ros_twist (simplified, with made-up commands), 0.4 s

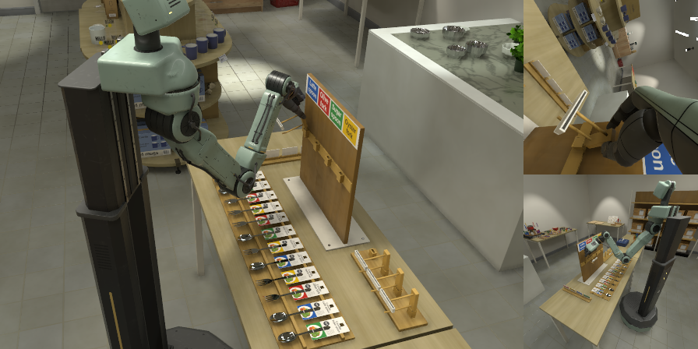R 360 576 345, 52 28 -81, -34 93 10, 9, tips 15 37 148, 21 77 150, 8 53 78, -13 51 69. Base. Camera 495 -1131 1201, -13 82 -55, 98 17 2

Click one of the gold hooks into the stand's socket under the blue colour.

twist: {linear: {x: 0.021, y: 0.009, z: 0.002}, angular: {x: 0.16, y: -0.26, z: 0.00}}
gripper: {position: 0.000}
thumb: {thumb_x: 0.001, thumb_y: 0.020, thumb_z: -0.005}
index: {index_x: 0.004, index_y: -0.022, index_z: -0.005}
middle: {middle_x: 0.000, middle_y: 0.000, middle_z: 0.006}
ring: {ring_x: 0.000, ring_y: 0.000, ring_z: 0.000}
cmd_vel: {linear: {x: 0.000, y: 0.000}, angular: {z: 0.000}}
